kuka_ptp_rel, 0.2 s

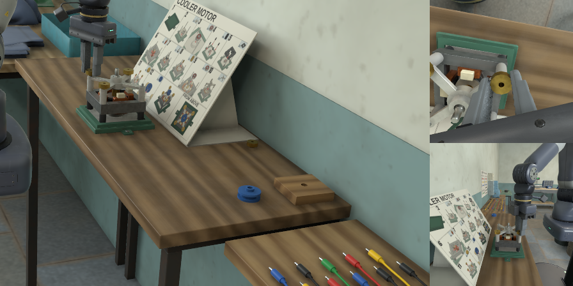R joints -41 36 91 0 54 -166, 392 292 939, 0 0 -100, -46 89 0, 25. Torso joints 518. Camera -128 -1303 1442, 45 81 -37, 89 -44 10

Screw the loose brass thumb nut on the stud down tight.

PTP_REL {A1 -0.08, A2 -0.27, A3 0.38, A4 -0.18, A5 -0.54, A6 12.11}
GRIP(0.0)
